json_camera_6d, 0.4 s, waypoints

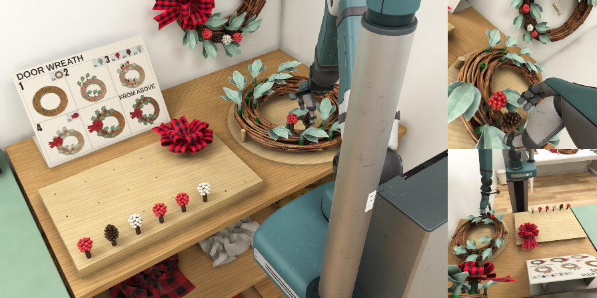R 249 -107 1418, 13 75 65, -14 -63 76, 55, tips 15 12 124, 25 82 125, 6 81 125. Base. Camera 940, -3 -77 -64
{"arm": {"position": [0.249, -0.107, 1.418], "rotation": [-0.981, 0.194, -0.021, -0.141, -0.633, 0.761], "gripper": 0.055, "thumb": [0.015, 0.012, 0.124], "index": [0.025, 0.082, 0.125], "middle": [0.006, 0.081, 0.125]}, "base": [0.000, 0.000, 0.000]}

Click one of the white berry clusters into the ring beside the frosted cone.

{"arm": {"position": [0.210, -0.115, 1.371], "rotation": [-0.960, 0.265, -0.085, -0.237, -0.616, 0.751], "gripper": 0.052, "thumb": [0.015, 0.014, 0.124], "index": [0.024, 0.081, 0.125], "middle": [0.007, 0.080, 0.125]}, "base": [0.000, 0.000, 0.000]}
